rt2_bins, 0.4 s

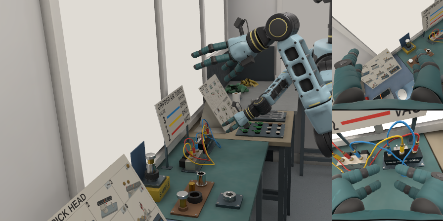R 524 -273 122, 83 10 -54, 1 -99 -17, 24, tips 19 -20 109, 19 20 109, -19 20 109, -19 -21 109. L 394 438 559, 85 -21 -48, -43 -80 -41, 112, tips 19 66 131, 19 -66 131, -19 -66 131, -19 66 131. Base. Camera 147 1458 737, 35 -90 -27, -94 -34 -7

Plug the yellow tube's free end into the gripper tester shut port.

0 104 133 132 106 131 128 199 128 128 128 128 128 128 128 128 128 128 128 128 128 128 128 128 128 128 0 128 128 128 128 128 128 128 128 128 128 128 128 128 128 128
